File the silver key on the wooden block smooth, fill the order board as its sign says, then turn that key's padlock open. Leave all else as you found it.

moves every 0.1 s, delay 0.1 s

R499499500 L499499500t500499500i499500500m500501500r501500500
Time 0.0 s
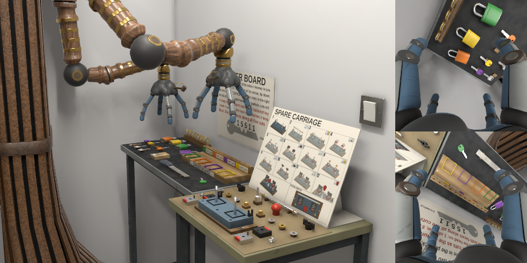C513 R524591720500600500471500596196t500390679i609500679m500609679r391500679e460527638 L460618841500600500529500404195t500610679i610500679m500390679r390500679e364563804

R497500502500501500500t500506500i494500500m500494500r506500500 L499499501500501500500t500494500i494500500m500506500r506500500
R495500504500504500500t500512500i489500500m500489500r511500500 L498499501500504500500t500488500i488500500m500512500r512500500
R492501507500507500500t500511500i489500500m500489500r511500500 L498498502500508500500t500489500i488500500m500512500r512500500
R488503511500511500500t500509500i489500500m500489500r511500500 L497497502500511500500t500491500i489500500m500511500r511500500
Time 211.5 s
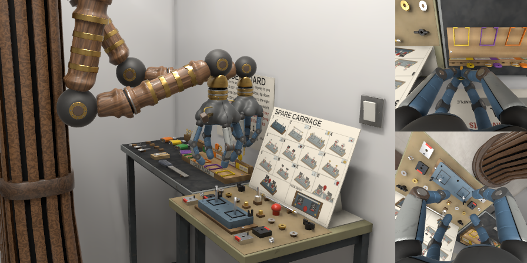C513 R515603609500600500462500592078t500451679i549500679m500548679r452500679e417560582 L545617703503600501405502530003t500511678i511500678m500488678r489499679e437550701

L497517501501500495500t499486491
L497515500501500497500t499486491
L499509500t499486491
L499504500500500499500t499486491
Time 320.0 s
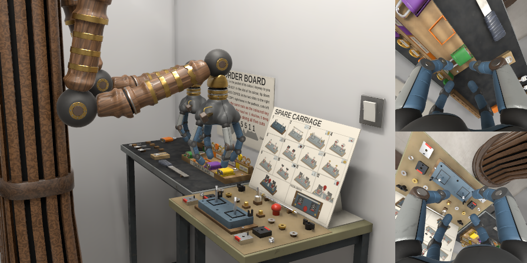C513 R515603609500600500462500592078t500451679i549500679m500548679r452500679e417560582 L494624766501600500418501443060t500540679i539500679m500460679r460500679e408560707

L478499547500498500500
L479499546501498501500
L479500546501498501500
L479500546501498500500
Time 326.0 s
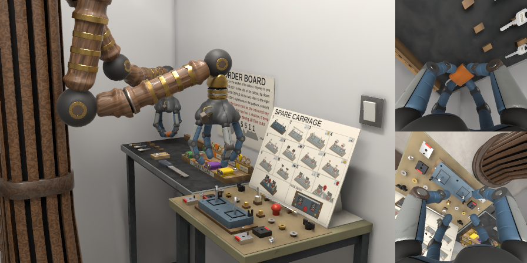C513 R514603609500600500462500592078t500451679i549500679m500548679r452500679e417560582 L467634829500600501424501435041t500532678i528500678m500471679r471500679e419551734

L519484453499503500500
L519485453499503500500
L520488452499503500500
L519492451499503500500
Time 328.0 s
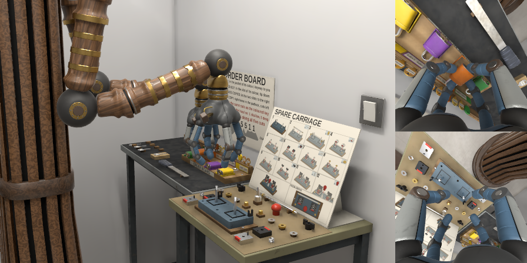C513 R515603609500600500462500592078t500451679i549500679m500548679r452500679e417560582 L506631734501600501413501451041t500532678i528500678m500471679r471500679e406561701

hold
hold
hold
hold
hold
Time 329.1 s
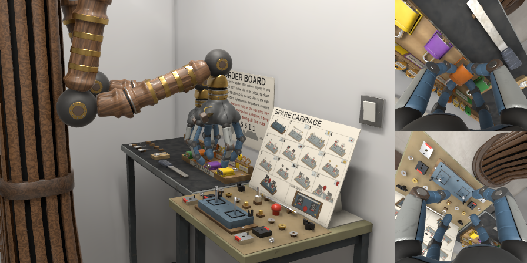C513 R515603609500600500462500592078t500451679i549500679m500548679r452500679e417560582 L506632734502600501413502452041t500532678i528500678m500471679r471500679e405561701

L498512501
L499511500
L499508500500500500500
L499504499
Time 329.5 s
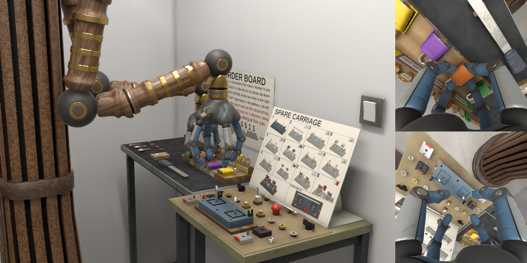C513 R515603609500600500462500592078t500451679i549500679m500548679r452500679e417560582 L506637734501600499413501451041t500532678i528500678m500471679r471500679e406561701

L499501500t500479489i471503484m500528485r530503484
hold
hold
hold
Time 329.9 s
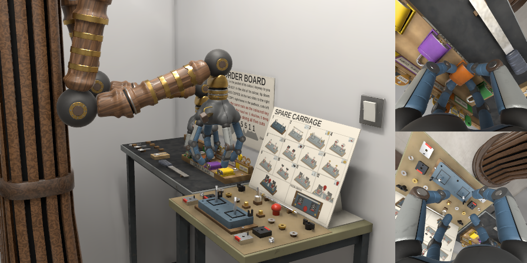C513 R515603609500600500462500592078t500451679i549500679m500548679r452500679e417560582 L506638734501600499413501451042t500532678i528500679m500471679r471500679e406561701

Lt500489495i485501493m500515493r516502493
Lt500499500i499500500m500501500r501500500
Lt500501500i501500500m500499500r499500500
L499499499t500501500i501500500m500498500r499500500
Lt500502499i502500499m500498499r499500499
Lt500502499i502500499m500498499r498500499
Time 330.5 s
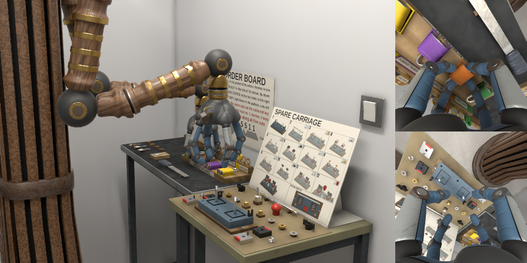C513 R515603609500600500462500592078t500451679i549500679m500548679r452500679e417560582 L506638734501600499413501451046t500535679i530500679m500469680r468500680e406561701

Lt500505500i508500500m500492500r493500499
Lm500492500
Lt500501501m501491500r495500500
Li502500500
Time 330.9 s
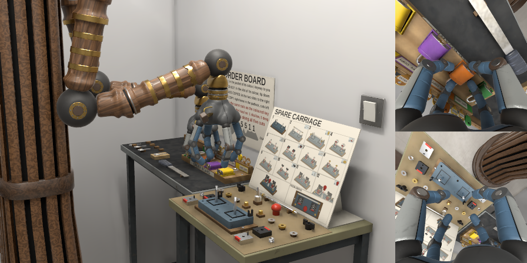C513 R515603609500600500462500592078t500451679i549500679m500548679r452500679e417560582 L506638734501600500413501451056t500539679i537500679m500463679r463500679e406561701

hold
hold
hold
L499496500
L499493501m501499501
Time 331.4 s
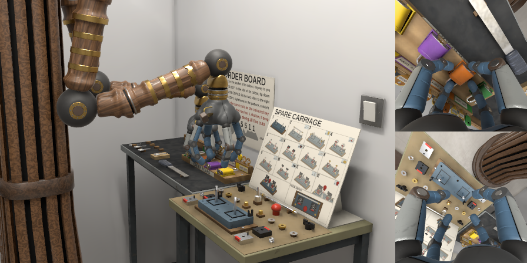C513 R515603609500600500462500592078t500451679i549500679m500548679r452500679e418560582 L505638734501600500413501451058t500538679i537500679m500460678r462500679e406561701

L496489503500501500500m500501501
L491487506500503500500m500503500
L482488513500506500500
L474490520500509500500t500497500i497500500m499503500r503500500
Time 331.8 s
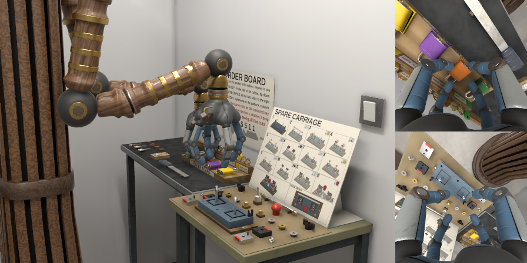C513 R515603609500600500462500592078t500451679i549500679m500548679r452500679e417560582 L503634736501600500411501454057t500538679i537500679m501460679r462500679e403562701

L467494526500511500500t500494500i495500500m499507500r505500500
L462497530500513501500m500510500
L460499531501514501500t500494500i495500500m500505500r505500500
L460499531501514500500i495500500m500505500r505500500
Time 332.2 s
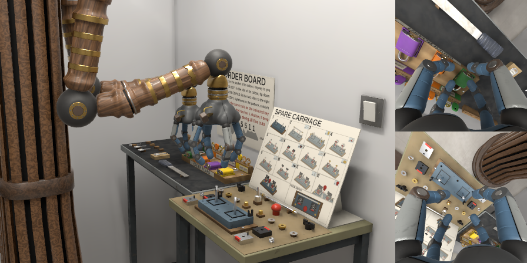C513 R514603609500600500462500592078t500451679i549500679m500548679r452500679e418560582 L488631748501600499404501471045t500532679i533500679m500468679r466500679e394563700

L459499531500514501500t500499500i499500500m500501500r501500500
L460498532500514501500t500495498i494500498m500508498r506500498
L460498532501514500500t500499500i498500500m500501500r502500500
L460499531501514500500i499500500
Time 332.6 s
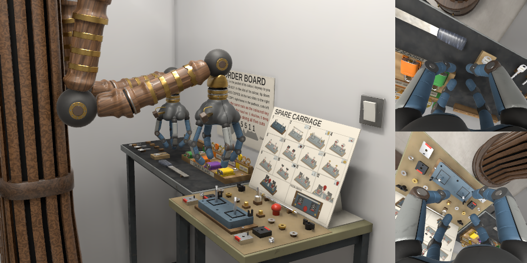C513 R515603609500600500462500592078t500451679i549500679m500548679r452500679e418560582 L471631762501600499400501492036t500528678i529500678m500472678r470500678e387563698

L460499531501514501500m500498501
L461498531501514501500
L460499531501514501500
L461499530501513501500
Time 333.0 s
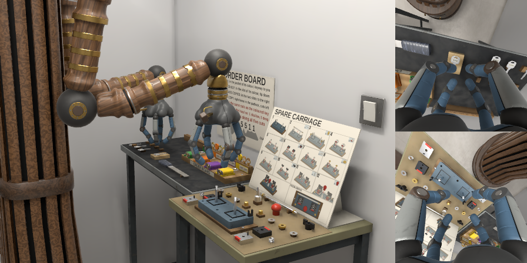C513 R514603609500600500462500592078t500451679i549500679m500548679r452500679e418560582 L454630776501600499401501514037t500528679i529500679m500471679r471500679e384563698

L464498528501512501500
L469498524500511500500
L477499517500508500500
L485499511501505501500
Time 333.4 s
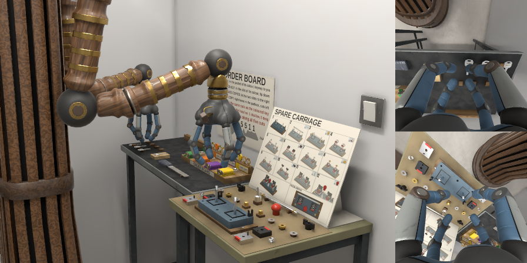C513 R514603609500600500462500592078t500451679i549500679m500548679r452500679e418560582 L439630788501600499405501531037t500528679i529500679m500471679r471500679e385563699

L493499505
hold
hold
hold
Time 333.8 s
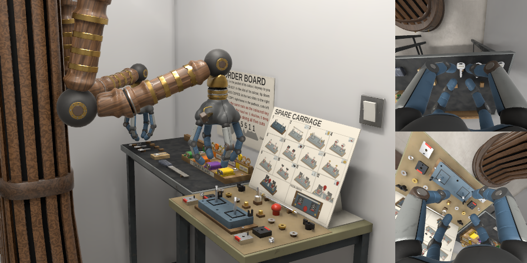C513 R515603609500600500462500592078t500451679i549500679m500548679r452500679e418560582 L436630790500600500406500534037t500528679i529500679m500471679r471500679e385563700

hold
hold
L500503499t500497500i498500500m500503500r503500500
L500509499t500495500i496500500m500505500r505500500
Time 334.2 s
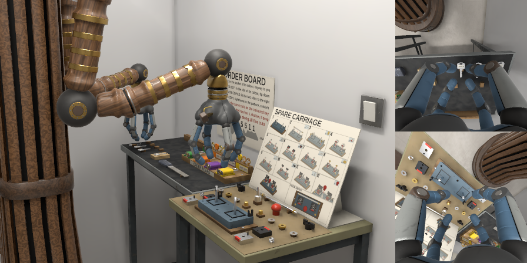C513 R514603609500600500462500592078t500451679i549500679m500548679r452500679e418560582 L436631790500600500406500534037t500528679i529500679m500472679r471500679e385563699

L500516499i496500500m500505500r505500500
L500521499500501500500t500499499i499500499m500502499r501500499
L500520500t500496498i495500498m500506497r506500497
L499516500t500499500i498500500m500501500r501500500
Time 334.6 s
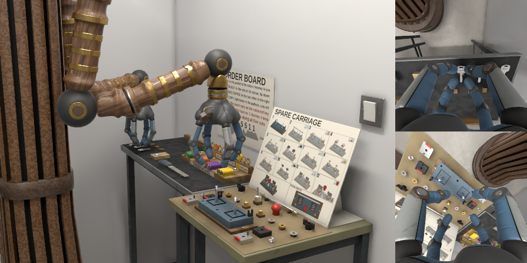C513 R514603609500600500462500592078t500451679i549500679m500548679r452500679e418560582 L437639790500600499406500535027t500524678i525500678m500477678r476500678e385563700

L499510499i498500501r501500501
L499505499
hold
hold
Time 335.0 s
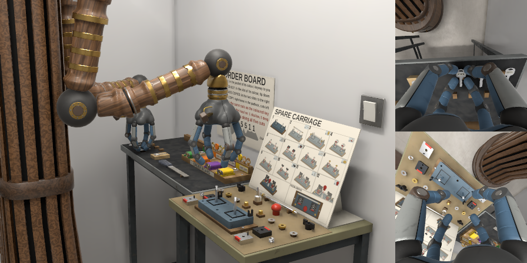C513 R514603609500600500462500592078t500451679i549500679m500548679r452500679e418560582 L437642790500600500406500535026t500523679i523500679m500477679r477500679e385563700

Lt500497500i497500500m500503500r503500500
Lt500495500i495500500m500505500r505500500
Lt500495500i495500500m500506500r505500500
Lt500495500i495500500m500506500r505500500
Lt500495500i495500500m500501500r506500500
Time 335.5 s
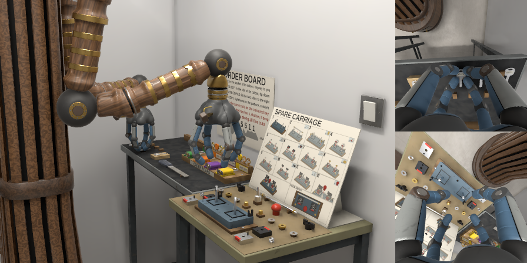C513 R514603609500600500462500592078t500451679i549500679m500548679r452500679e418560582 L437642790500600500406500535017t500518679i519500679m500481679r480500679e385563700

Lt500495500i494500500m500500499r501500499
Lt500495500i494500499
Lt500495500i499500499
Lt500498499i495500497m500503499r505499498
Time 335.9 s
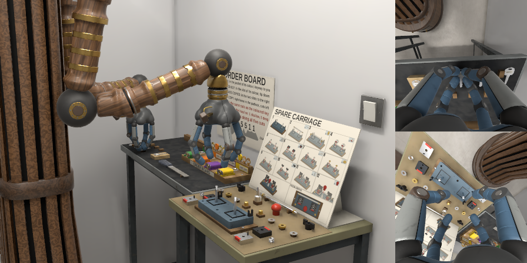C513 R514603609500600500462500592078t500451679i549500679m500548679r452500679e418560582 L437642790500600500406500535012t500514679i516500680m500482679r481501679e385563700

Lt500496497i491500495m500507497r509500497
Lr508500497
hold
hold
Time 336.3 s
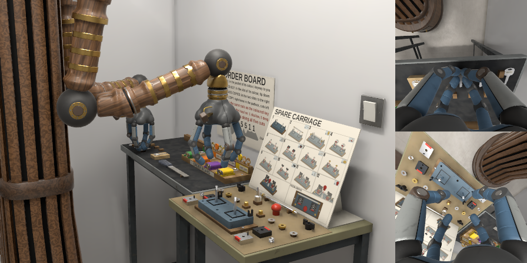C513 R515603609500600500462500592078t500451679i549500679m500548679r452500679e418560582 L436642790500600500406500535010t500513679i516500680m500483679r483500679e385563700

L500499499
L500497499
L499495499
L499495499
L499496499
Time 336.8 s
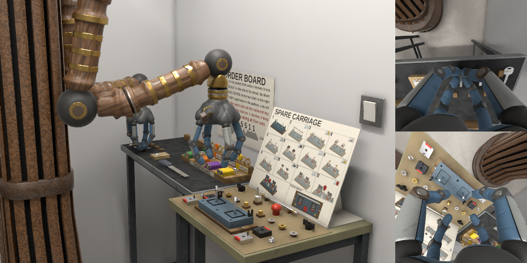C513 R515603609500600500462500592078t500451679i549500679m500548679r452500679e418560582 L437641790500600500406500535010t500513679i516500680m500483679r483500679e385563700

hold
hold
hold
L500497498
L502494496
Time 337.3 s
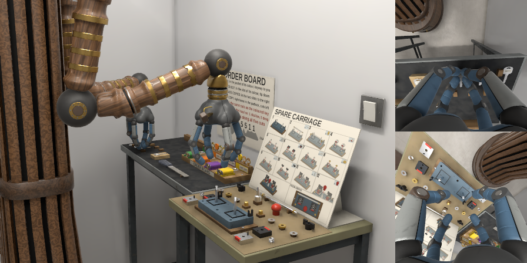C513 R515603609500600500462500592078t500451679i549500679m500548679r452500679e418560582 L437640790500600500406500535010t500513679i516500680m500483679r483500679e385563700

L506493489
L511492482
L518494473
L523496466500499500500
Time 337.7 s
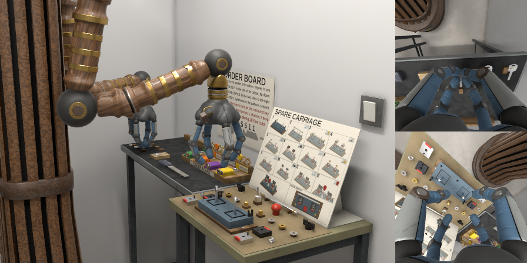C513 R514603609500600500462500592078t500451679i549500679m500548679r452500679e418560582 L440637784500600500406500535010t500513679i516500680m500483679r483500679e383563698

L525498460
L526498459
L527499459
L527499459499499499500
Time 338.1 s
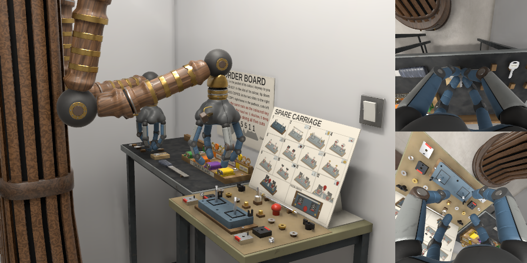C513 R515603609500600500462500592078t500451679i549500679m500548679r452500679e418560582 L452637767499600501406499534010t500513679i516500680m500483679r483500679e379563694

L526500458
L526499459
L524499464
L520499469
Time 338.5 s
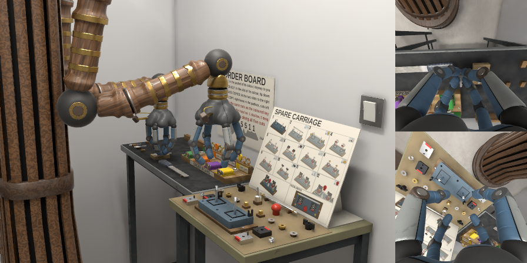C513 R515603609500600500462500592078t500451679i549500679m500548679r452500679e418560582 L465637748500600500406500533010t500513679i516500680m500482679r483500679e377563692

L515499477500499500500
L509499485
L504500493499500499500
hold
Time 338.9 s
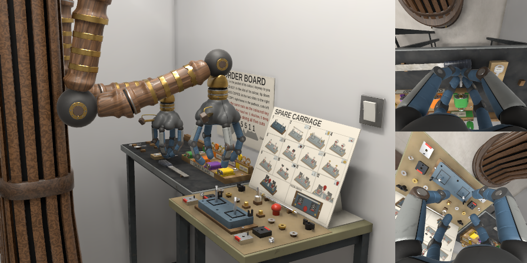C513 R515603609500600500462500592078t500451679i549500679m500548679r452500679e418560582 L470636741499600501405499532010t500513679i516500680m500482679r483500679e378563692

hold
hold
hold
L504499502500499500500
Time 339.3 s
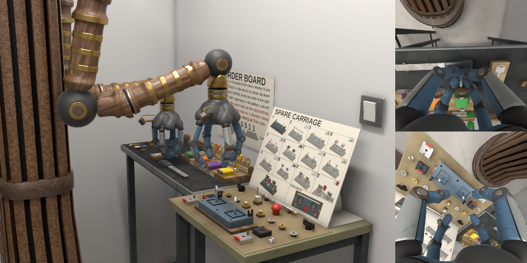C513 R515603609500600500462500592078t500451679i549500679m500548679r452500679e418560582 L470637741500600500405500533010t500513679i516500680m500482679r483500679e378563692

L510499505
L515500508500498500500
L516500509500498500500
L513499507
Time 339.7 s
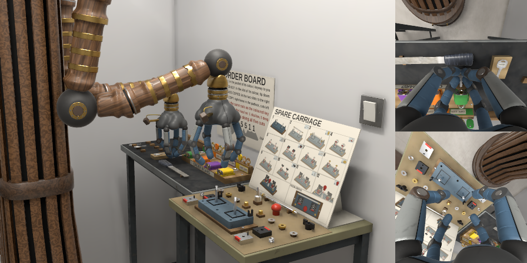C513 R515603609500600500462500592078t500451679i549500679m500548679r452500679e418560582 L476637744500600500405500530010t500513679i516500680m500482679r483500679e384563695

L507499503
L502499501
hold
hold
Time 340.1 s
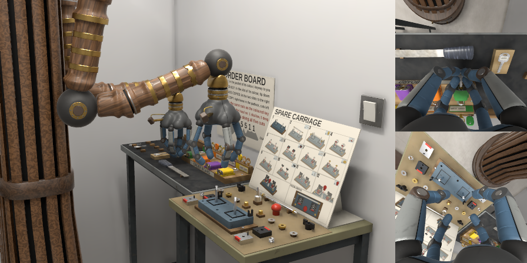C513 R515603609500600500462500592078t500451679i549500679m500548679r452500679e418560582 L478637745500600500405500530010t500513679i516500680m500482679r483500679e386563696

hold
L501500500
L503500501
L503499501
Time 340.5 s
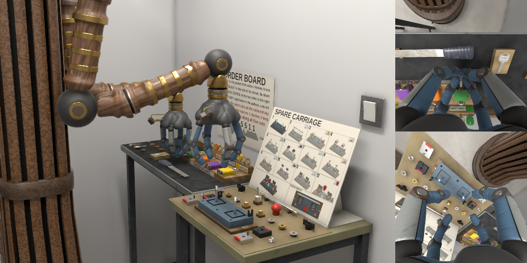C513 R515603609500600500462500592078t500451679i549500679m500548679r452500679e418560582 L478637745500600500405500530010t500513679i516500680m500482679r483500679e386563696

L502499501
L501499501
hold
hold
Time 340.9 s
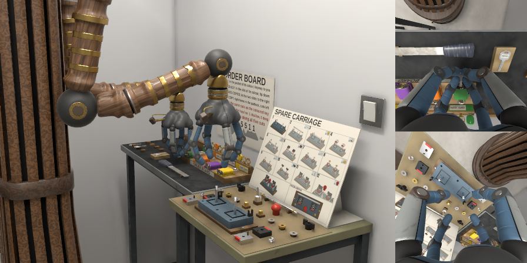C513 R515603609500600500462500592078t500451679i549500679m500548679r452500679e418560582 L479637746500600500405500530010t500513679i516500680m500483679r483500679e388563697

L501499500
L502499501
L502499501
hold
hold
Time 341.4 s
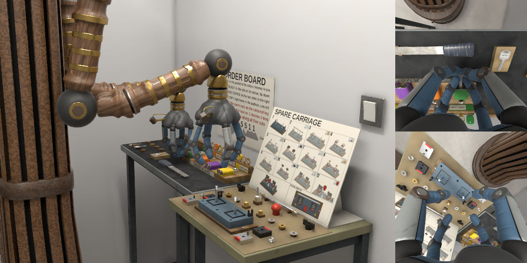C513 R514603609500600500462500592078t500451679i549500679m500548679r452500679e418560582 L480637746500600500405500530010t500514679i516501680m500484678r484501679e388563697

hold
L498499499
L495499498
L490499495
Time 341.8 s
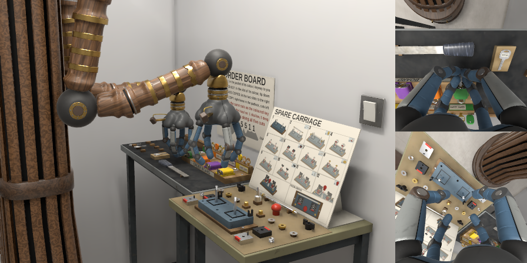C513 R515603609500600500462500592078t500451679i549500679m500548679r452500679e418560582 L480637746500600500405500530003t500510677i516500680m500487676r484500679e387563697

L486500492
L482500490
L480499490
L484499492
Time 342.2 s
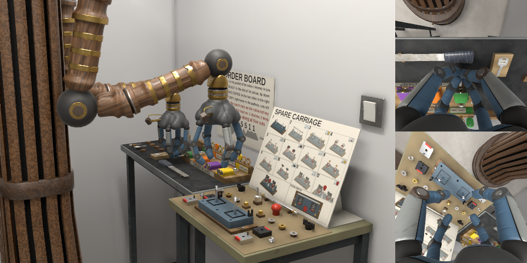C513 R515603609500600500462500592078t500451679i549500679m500548679r452500679e418560582 L473637743500600500405500530001t500509677i516500680m500488676r483500679e380563693

L489499494
L494500497
L498500499
hold
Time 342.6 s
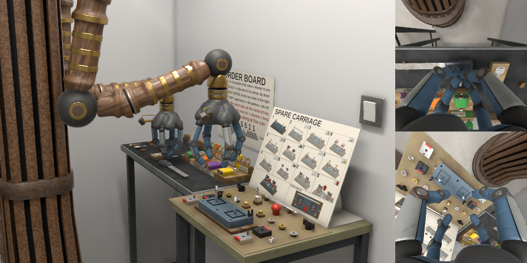C513 R515603609500600500462500592078t500451679i549500679m500548679r452500679e418560582 L469637741500600500405500530001t500509677i516500680m500488676r483500679e377563692

hold
hold
hold
hold
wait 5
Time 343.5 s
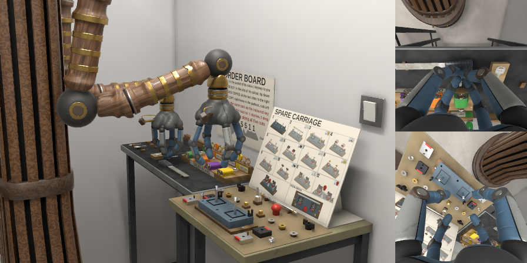C513 R515603609500600500462500592078t500451679i549500679m500548679r452500679e418560582 L470637741500600500405500530001t500509677i516500680m500488676r483500679e377563692

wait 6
L501497506
L503494514
L507490525
L510489534
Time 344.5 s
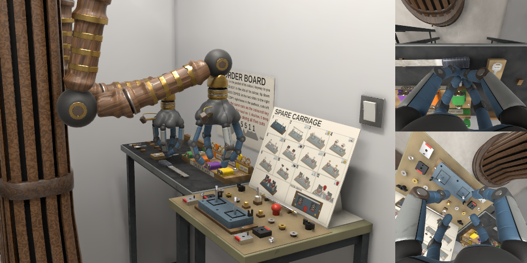C513 R515603609500600500462500592078t500451679i549500679m500548679r452500679e418560582 L471634747500600500405500530001t500509677i516500680m500488676r483500679e381563694

L514492542
L514497547
L514504547
L513510543
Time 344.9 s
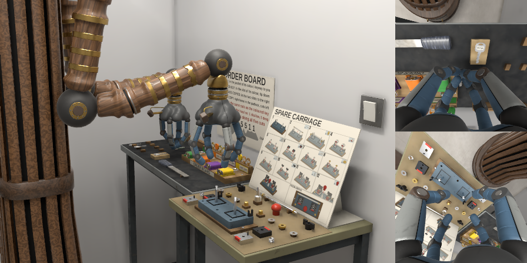C513 R515603609500600500462500592078t500451679i549500679m500548679r452500679e418560582 L478634766500600499405500530001t500509677i516500680m500488676r483500679e396562702

L510516534
L507519524
L503517513
L500513505
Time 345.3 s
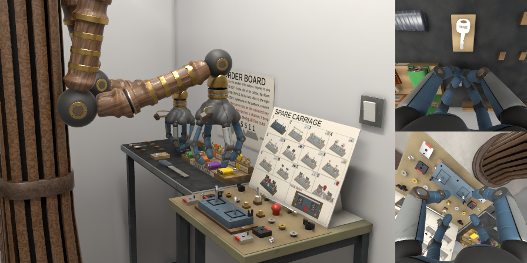C513 R515603609500600500462500592078t500451679i549500679m500548679r452500679e417560582 L481641778500600499405500530001t500509677i516500680m500488676r483500679e405561709

L499509500
L499505499i492500496
Lt500504500i496500497m500497501r503500498
Lt500511501i504500498m500491502r496500499
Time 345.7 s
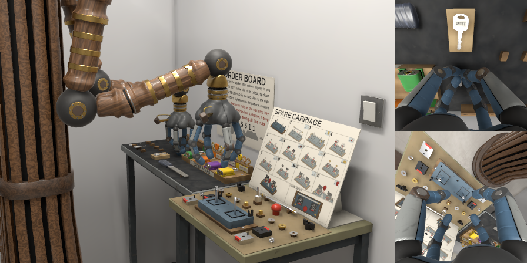C513 R514603609500600500462500592078t500451679i549500679m500548679r452500679e417560582 L481644778500600500405500530002t500510677i516500680m500488676r483500679e405560709

Lt500515502i509500499m500487503r492500500
Lt500512501i511500500m500489502r491500500
Lt500507501i508500501r493500501
hold
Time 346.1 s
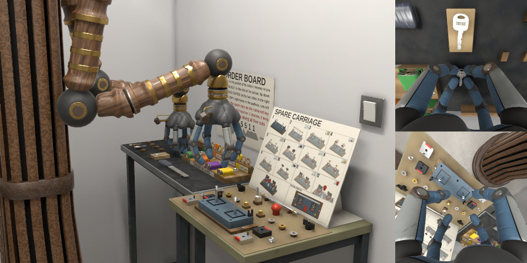C513 R515603609500600500462500592078t500451679i549500679m500548679r452500679e417560582 L481644778500600500405500530029t500525679i525500679m500476678r475500679e405561709

Lr499500500
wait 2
L499497499
L499494499
L499489499
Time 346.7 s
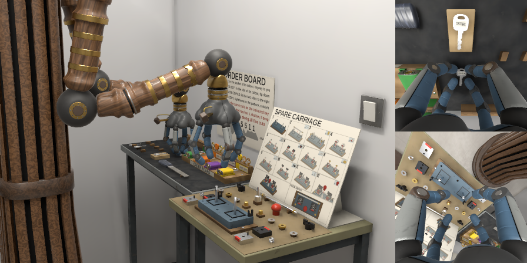C513 R515603609500600500462500592078t500451679i549500679m500548679r452500679e417560582 L481643778500600500405500530031t500526679i526500679m500475679r474500679e405561709

L499484500
L500481500500500499500
L499481500t500503500i503500500m500497500r497500500
L499483500500500499500
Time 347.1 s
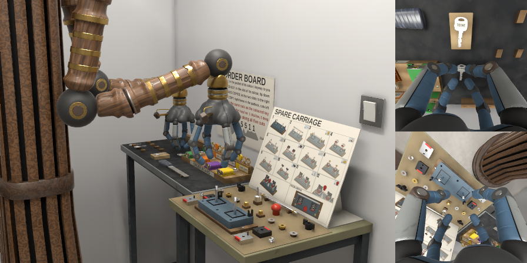C513 R515603609500600500462500592078t500451679i549500679m500548679r452500679e417560582 L481636779501600500405501530032t500526679i526500679m500474679r474500679e404561708

L499487500m500497500
L499493500
L499498500499500500500
hold
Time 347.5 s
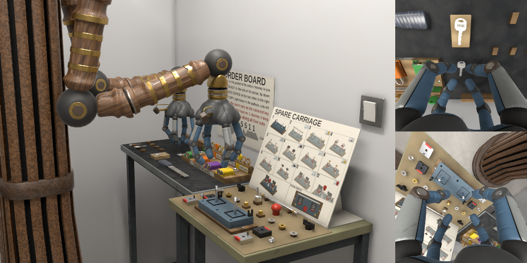C513 R515603609500600500462500592078t500451679i549500679m500548679r452500679e417560582 L481632779502600500405502530037t500529679i529500679m500472679r471500679e403561708

hold
hold
L499503499500502500500t500497500i497500500m500502500r502500500
L498509499500504500500t500494500i495500500m500504500r505500500
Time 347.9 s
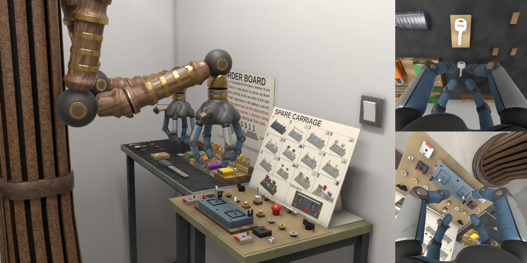C513 R515603609500600500462500592078t500451679i549500679m500548679r452500679e417560582 L481633779502600499405502531037t500528679i528500679m500472679r471500679e404561708

L498516499500504500500t500495500m500504500
L498521499501504499500t500498499i498500499m500502499r502500499
L499520499t500496498i493500497m500506497r506500497
L499516499t500499500i499500500m500502500r501500500
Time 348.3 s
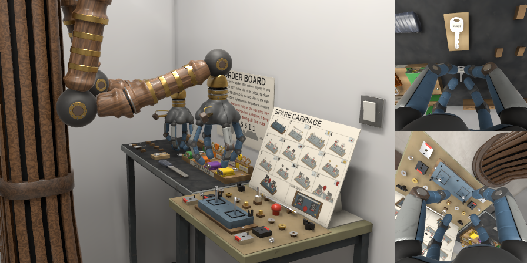C513 R515603609500600500462500592078t500451679i549500679m500548679r452500679e417560582 L481641779502600499407502536028t500524679i524500678m500475678r476500678e403561708

L500510499500500500500t500500501
L499505499m500499502
hold
hold
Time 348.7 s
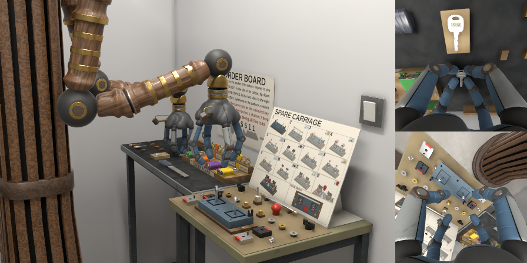C513 R515603609500600500462500592078t500451679i549500679m500548679r452500679e417560582 L481645779502600499407502536026t500523679i523500679m500477679r476500679e404561709

Lt500495500i496500500m500505500r504500500
hold
L500500499t500494500i495500500m500505500r505500500
Lt500494500i495500500m500506500r505500500
Lt500494500i495500500m500505500r505500500
